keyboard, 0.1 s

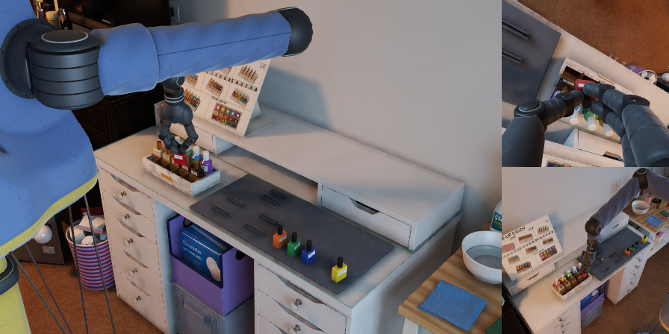R -244 956 1733, -1 99 15, -95 -5 31, 2, tips 0 -14 176, 15 6 176, -15 16 178. Base. Camera 1136, -1 51 86, 100 1 0

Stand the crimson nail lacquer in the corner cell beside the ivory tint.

> a16 w18 e3 x2
